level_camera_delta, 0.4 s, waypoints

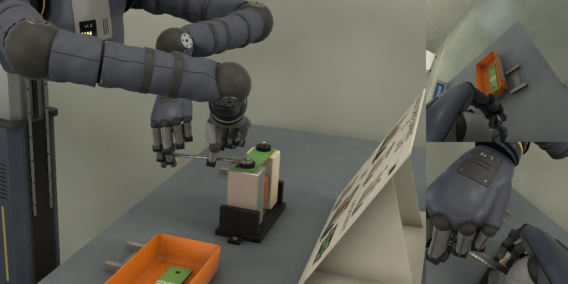R 15 446 1221, -10 99 11, 14 -10 99, 10, tips 18 29 107, 18 64 108, 7 43 68, -10 42 59, -22 41 53. L -70 447 1232, 14 99 -2, 14 0 99, 6, tips 15 -37 124, 24 -57 125, 6 -58 126, -10 -40 66, -22 -39 59. Base. Camera 585, 1 32 95, 100 -3 0

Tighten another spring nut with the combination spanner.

R502502504500504500499t500500500i500500500m500500506r500500504l501499505 L502500508500506500499t500499500i499501500m500499500r500500500l500500500 B500500500
